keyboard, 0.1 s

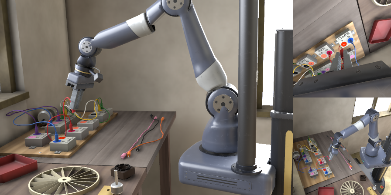R -275 291 1319, -33 94 2, -41 -12 -90, 11. Base. Camera 458, -1 20 98, 100 4 0

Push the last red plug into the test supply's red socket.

> a10 f8 i2 q2 j2 x11
